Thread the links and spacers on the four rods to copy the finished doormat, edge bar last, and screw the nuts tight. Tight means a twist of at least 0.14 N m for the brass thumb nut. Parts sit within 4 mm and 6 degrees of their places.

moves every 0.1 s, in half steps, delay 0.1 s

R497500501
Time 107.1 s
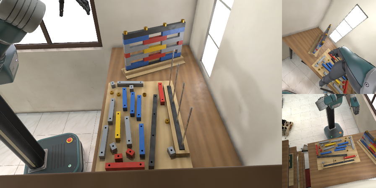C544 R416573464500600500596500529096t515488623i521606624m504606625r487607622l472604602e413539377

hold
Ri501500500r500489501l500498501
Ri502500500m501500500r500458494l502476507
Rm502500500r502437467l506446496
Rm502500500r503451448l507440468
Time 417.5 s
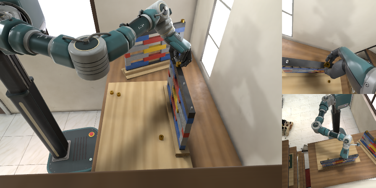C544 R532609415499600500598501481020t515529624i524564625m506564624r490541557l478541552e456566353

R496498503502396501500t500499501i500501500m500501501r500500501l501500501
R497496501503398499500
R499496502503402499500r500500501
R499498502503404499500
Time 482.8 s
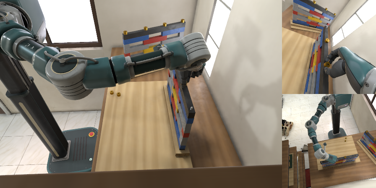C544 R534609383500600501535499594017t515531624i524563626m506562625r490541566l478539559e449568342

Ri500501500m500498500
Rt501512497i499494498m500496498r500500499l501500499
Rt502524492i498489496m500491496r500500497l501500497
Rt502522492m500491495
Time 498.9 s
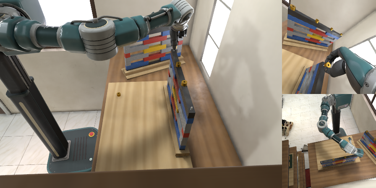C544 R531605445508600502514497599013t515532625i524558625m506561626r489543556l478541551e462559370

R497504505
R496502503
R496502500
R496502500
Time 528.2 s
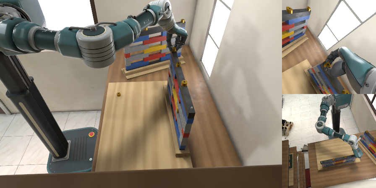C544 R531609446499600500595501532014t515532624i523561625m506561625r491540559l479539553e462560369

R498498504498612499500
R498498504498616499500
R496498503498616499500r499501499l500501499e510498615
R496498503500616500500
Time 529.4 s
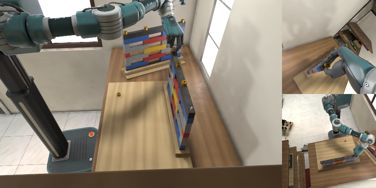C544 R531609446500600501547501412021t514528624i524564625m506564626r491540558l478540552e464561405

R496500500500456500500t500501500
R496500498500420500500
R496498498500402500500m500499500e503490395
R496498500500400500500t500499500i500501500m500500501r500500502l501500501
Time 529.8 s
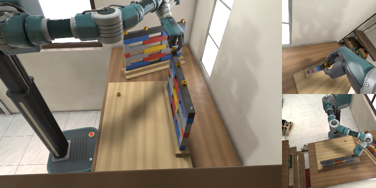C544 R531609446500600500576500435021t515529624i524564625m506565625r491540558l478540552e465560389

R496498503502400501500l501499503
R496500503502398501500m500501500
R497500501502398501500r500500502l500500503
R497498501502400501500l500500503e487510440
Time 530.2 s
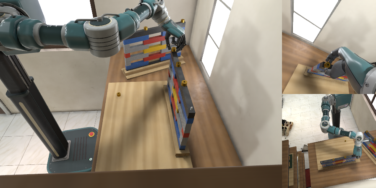C544 R531609446499600500600501501023t515528624i524565625m506565625r491540560l479539555e463562371

R497498501502404501500r500500502l500500503
R499498502502406501500r499500502
R499500502502410501500l500500502
R499498502503412499500r500500502
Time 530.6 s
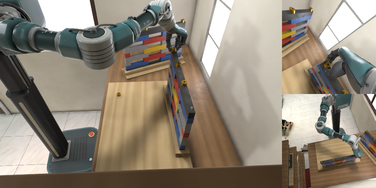C544 R531609446499600499577501564023t515528624i524565625m506566625r490540563l479539558e461565366

R499498502503412499500r500500502
R497500501500410500500r500500502
R496500503500424500500t500504500i500495500m500495500r500500502
hold
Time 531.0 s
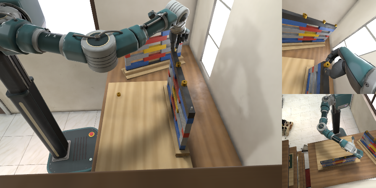C544 R531609446499600499525501597023t515528624i524565625m506566625r490540565l478539559e463569375

Rt500504500
R496498500500504500500t501503499i500499499m500500499
R497498501500522500500t501509497i499496498m500497498r500500498l501500499e499496486
R497498501498554499500t502515496i499493498m499493497r500500497l501500497
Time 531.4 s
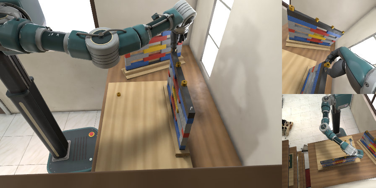C544 R531609446499600500518500598017t515530624i524562625m506563625r490540566l479539559e463569374

R497496501498580499500t502515495i499493498r500500497
R496496503501588498500t502515496i499492498m500493498r500500497l501500497e489476457
R496498503501590498500i498491497m500492497r500500497
R496498503501590498500r500500497l500500498
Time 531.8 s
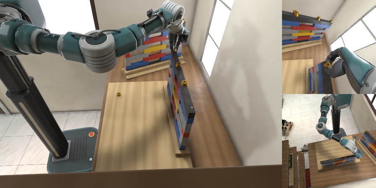C544 R531609446499600500566501575014t514532624i524561625m506562625r490540562l479539556e461564365

R496498503500594500500r500500497l500500498
R498498504500596500500
R498498504500604500500r500501498l500501498
R498498504501610498500
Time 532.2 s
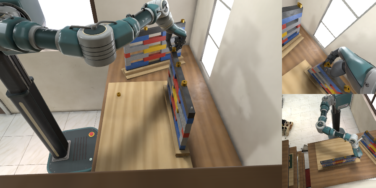C544 R531609446499600501598501518014t514532624i523561625m506561625r490540559l479539553e463561371

R498498504498616499500
R498498504498616499500t503515495r499501498l500501499e511494616
R498498504498616499500
R496496503498612499500t503512496i499494498m500494497r500501499
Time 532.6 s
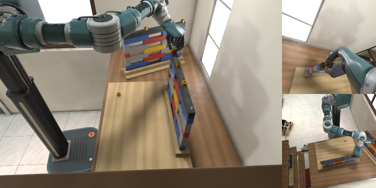C544 R531609446501600501581500442014t514532624i523560625m506561625r490541557l478541552e465560392

R495498502499578502500t501505499i500498499m500498499r500500501
R492498502499532502500t500499500i500501500m500501500l500499501
R495498502502474501500i500501500r500499501
R496498500500428500500t500498500i500501500m500501500e509492422
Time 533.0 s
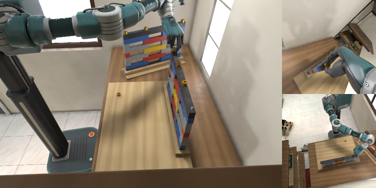C544 R531609446501600501550500413017t513531624i524562625m506563625r490541557l478540552e464561401

R496498498499404502500t500497500i500502500m500501500
R496500500499398502500
R496500503501398503500e493502405
R496500503502398501500t501500500m500501500r500500503l501500502
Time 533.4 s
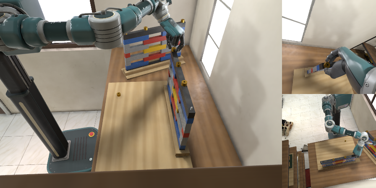C544 R531609446500600500593500462021t514528624i524564625m506564625r490541558l478540552e464560380

R496500503502400501500i500501500r500500504
R496502500502400501500m500501500r500499504l501499505
R497500501502402501500r500499503l500499504e489514453
R500500500502404501500m500501500r500500502l500499504
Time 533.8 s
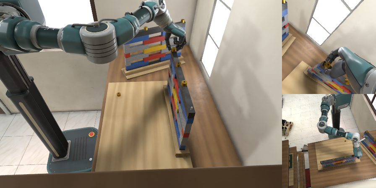C544 R531609446499600500595501532022t515528624i524565625m506565625r490540562l479539556e461562367

R500498500502408501500r500500502l500500502
R499498502502412501500r500500502
R499498502502412501500r500500502l500500501
R498498504502410501500
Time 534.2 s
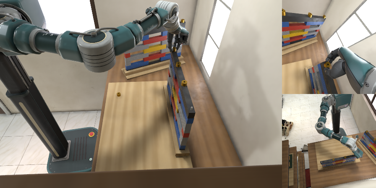C544 R531609446499600499556501583022t515528624i524565625m506566625r490540565l479539559e462567368

R496500503502420501500t500503500i500497500m500496500
R496500503501452498500t500504500i500495500m500495500
R496500500500486500500t500504500m500495500
R496498500500502500500t501503499i500500499m500500499
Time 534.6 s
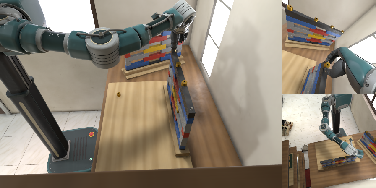C544 R531609446500600500515500599018t515529624i524562625m506562625r490540566l478539560e463569376

R497500501500516500500t501508498i499499499m500498498r500501498l501501498
R497500501498546499500t502512496i499496498m500495497r500500497e494492465
R496498503498576499500t502513496i499494498m500494497r500500497l501500497
R496498503499588497500t501513496i499493498m500493497r500500497l500500497
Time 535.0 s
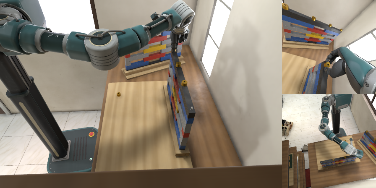C544 R531609446499600499536501593015t515532624i524562625m506562625r490540563l479540558e462567369

R496498503501590498500t501514496r500500497
R496498503501590498500r500500497l500500498
R498496504501592498500r500500497l501501498
R498498504500594500500l501501498
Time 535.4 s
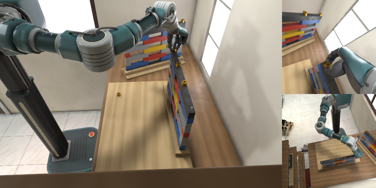C544 R531609446499600500584500554014t514532624i524562625m506562624r490540560l479540555e461563366

R498498504500602500500
R498498504500610500500r499501498l500500498
R498498504498614499500e515492593
R498498504498614499500
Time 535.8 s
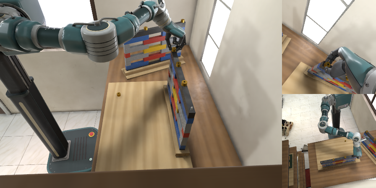C544 R531609446499600501599501484014t514532624i524561625m506562624r490541557l479540552e464561379

R498496504498616499500t503514496r500502499l500501499e504496621
R496498503500616500500t502512496m499493498r500501500
R495496502498586499500t501506498i499497499m500497499
R493498501499542502500t499500500i500501500m501500500r500499500l500499501
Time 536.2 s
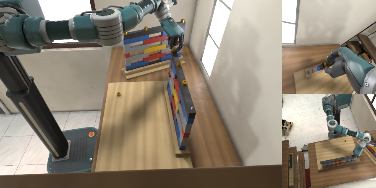C544 R532609446501600501557501418014t514532624i524562625m506562625r490542556l478541551e464561402

R495498502499512502500t500499500m501501499r500499500
R496498500t501498500i500502500m500501499
Ri500501500
hold
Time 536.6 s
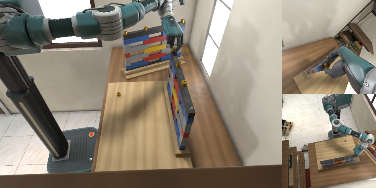C544 R531609446500600501549500413019t514530624i524564625m507564624r490541557l478540552e464561404

hold
R496498503500472500500
R496498503500432500500
R496498498502406501500e504492393
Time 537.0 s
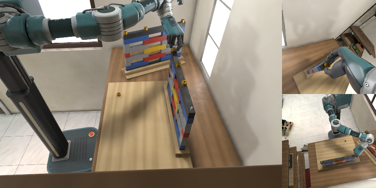C544 R531609447500600500566500425020t514529624i524564625m507565624r490541557l478540552e465561397

R496500498502400501500
R496498500500400500500
R496500503500400500500e490506415
R496500503502400501500
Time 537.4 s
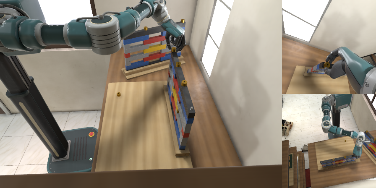C544 R531609446500600500599500486020t515529624i524564625m507564624r490541557l478540552e464560376

R496500503502400501500r500499502l501500502
R497500501502404501500
R499498502502406501500t500499500i500501500e491516470
R499500502502410501500m500501500r500500502l500500502
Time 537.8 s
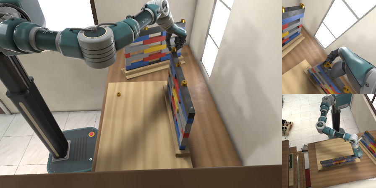C544 R531609446499600499585501553020t515529624i524564625m507564624r490540559l479540554e461563366

R499498502502412501500
R499500502502412501500m500501501r500500503l500499503
R499498502502408501500i500501501r500501503l501499503
R496500503502414501500t500502501i500499501m500499501r500500505l501499504
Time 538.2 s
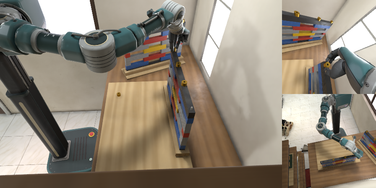C544 R531609446499600499537501593022t515528624i524565625m507566625r490540562l479539557e462568371

R496498503503448499500t500503500i500496500m500496500r500500504
R495500502t500504500i500495500m500495500
R496498500498502499500t501503499i500498499m500499499
R496498500498512499500t501508498i499497499m500499499r500501498l500500498
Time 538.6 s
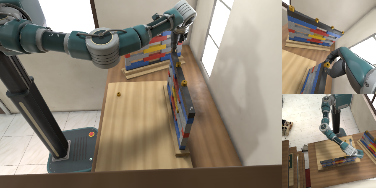C544 R531609446499600500516500599017t515530624i524562626m507563625r490540566l479539560e463569376

R497498501498542499500t501513496i499494498m499495497r500500497
R497498501498572499500t502515495i499493497m499493497r500500497l501500497e488484448
R496498503501588498500t502515495i499492497m499493497r500500497
R496498503501590498500t503514496r500500497l501501497
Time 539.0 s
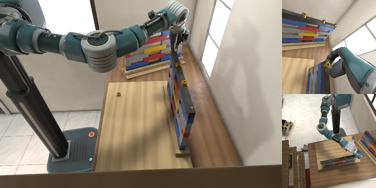C544 R531609446499600499555501583014t514533623i524561625m506562624r490540562l479539557e461566367

R498498504500588500500m500493498r500500497
R498498504500590500500r500500497l500500498
R498498504501594498500r500500497l500500498
R497498505501600498500
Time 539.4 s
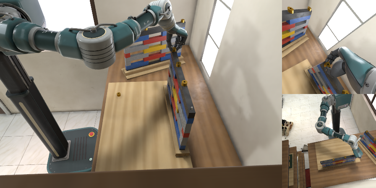C544 R531609446499600500594501534014t514532624i524561625m506561625r491540559l479539554e462562367

R498498504500608500500
R498498504500612500500r499501499l500501499
R498498504498614499500e514492608
R496498503498616499500
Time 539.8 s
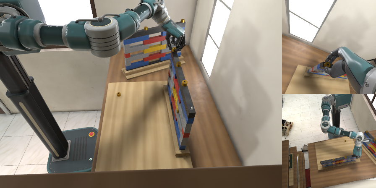C544 R531609446500600502591501458014t514532624i524561625m506561625r490541557l479541552e465560384

R496496503497616501500i498493498m500494498r500501499l500501499
R495498502499588502500t501507498i499497499m500497499
R495498502499546502500t500499500i501500500m500500499r500499500l500499500
R493498501500488500500i500501500m500500499r500499501l500499501
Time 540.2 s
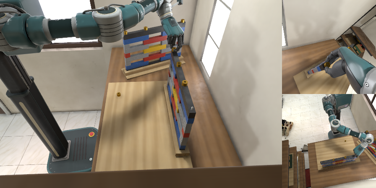C544 R532609446501600501551500414015t513532624i524562625m506563625r490541557l478541552e464561403

R496498500500434500500t501498500i500502500m500501500e508494431
R496498500501402503500
R496500500501392503500
R496504500499390502500
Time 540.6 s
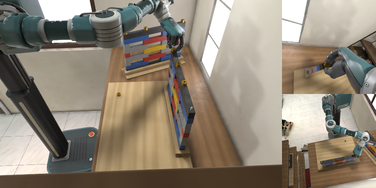C544 R531609446500600501590501456019t514530624i524563625m506564625r490540558l478540552e465561385

R497500501500390500500
R496500503502390501500
R496500503502392501500e486502438
R497500501502398501500m500501500r500500501l501500501
